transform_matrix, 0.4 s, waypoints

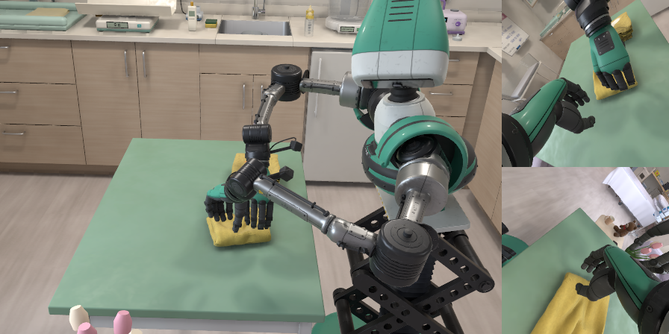R 408 98 73, 2 -9 -100, -12 99 -10, 32, tips 15 23 124, 21 70 125, 4 71 125, -13 71 122, -28 73 109. L 486 209 135, 3 -9 -100, -44 89 -10, 32, tips 15 -23 125, 21 -70 126, 4 -70 126, -12 -71 122, -28 -73 109. Base. Camera 439 1315 850, 0 -89 -46, -100 -2 3
right matrix: -0.993 -0.115 0.022 0.408 -0.117 0.989 -0.095 0.098 -0.011 -0.097 -0.995 0.073; gripper: 0.032; thumb: 0.015 0.023 0.124; index: 0.021 0.070 0.125; middle: 0.004 0.071 0.125; ring: -0.013 0.071 0.122; little: -0.028 0.073 0.109
left matrix: -0.899 -0.436 0.030 0.486 -0.437 0.895 -0.093 0.209 0.014 -0.096 -0.995 0.135; gripper: 0.032; thumb: 0.015 -0.023 0.125; index: 0.021 -0.070 0.126; middle: 0.004 -0.070 0.126; ring: -0.012 -0.071 0.122; little: -0.028 -0.073 0.109
base: 0.000 0.000 0.000

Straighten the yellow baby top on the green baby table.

right matrix: -0.990 -0.137 0.046 0.407 -0.143 0.975 -0.169 0.097 -0.022 -0.174 -0.985 0.057; thumb: 0.015 0.024 0.124
left matrix: -0.961 -0.274 0.045 0.506 -0.278 0.945 -0.172 0.126 0.005 -0.178 -0.984 0.058; middle: 0.004 -0.070 0.125; little: -0.027 -0.073 0.109
